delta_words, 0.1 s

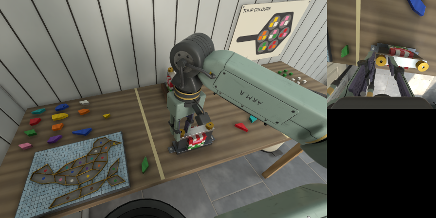R 57 380 285, 0 100 0, 89 0 45, 32. Base. Camera 486, 0 71 71, 100 0 0

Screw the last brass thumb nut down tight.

R right 0 tipaway 0 B500500500
